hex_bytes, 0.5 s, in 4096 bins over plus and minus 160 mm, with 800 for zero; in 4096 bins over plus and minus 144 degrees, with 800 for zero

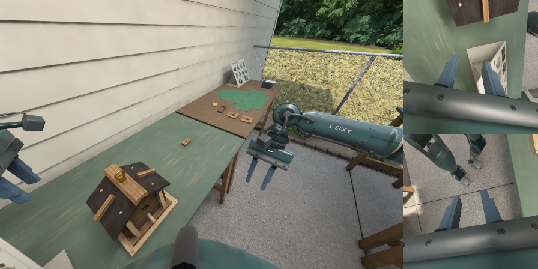R 165 363 233, -29 86 -41, -81 0 59, 34. L -381 271 159, -1 100 0, 48 1 -88, 40. Base. Head -5 38. Camera 587, 0 62 79, 100 0 0

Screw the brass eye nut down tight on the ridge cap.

800800800800800800B077D18057FA800800800A33800800800800800
